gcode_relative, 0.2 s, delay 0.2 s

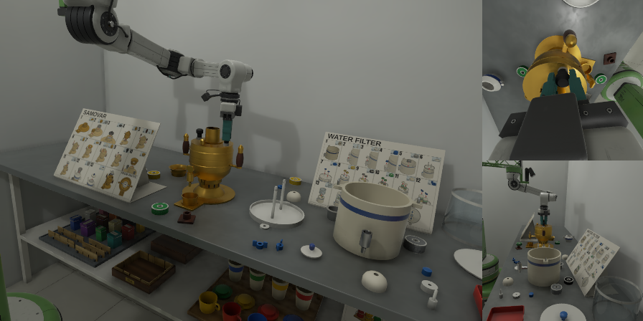R 616 -311 243, 0 0 -100, -91 -41 0, 26. Base. Camera -313 -831 469, 86 42 -28, 46 -88 9

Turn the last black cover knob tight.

G91 G1 X-0.1 Y0.1 Z-0.1 A0.0 B-0.3 C-23.2 S20.8
